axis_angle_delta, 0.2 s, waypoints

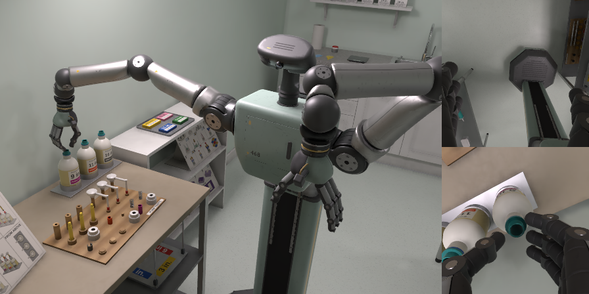R 306 -833 208, 9 -1 -100, 98 -19 9, 24, tips 0 -22 145, 23 20 147, 0 20 146, -23 20 147. L 424 233 421, 0 0 -100, 0 -100 0, 126, tips 0 76 145, 23 -74 147, 0 -74 147, -23 -74 147. Base. Camera 1174 481 940, -75 -49 -44, -56 82 5

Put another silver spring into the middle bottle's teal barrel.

right position: -0.4 2.4 1.0; rotation: -0.06 1.00 0.00 2.4; gripper: 2.5; thumb: 0.0 -0.1 0.0; index: 0.0 0.0 0.0; middle: 0.0 0.0 0.0; ring: 0.0 0.0 0.0
left position: 0.1 0.0 -0.1; rotation: -0.98 -0.22 0.04 0.1
base: 0.0 0.0 0.0
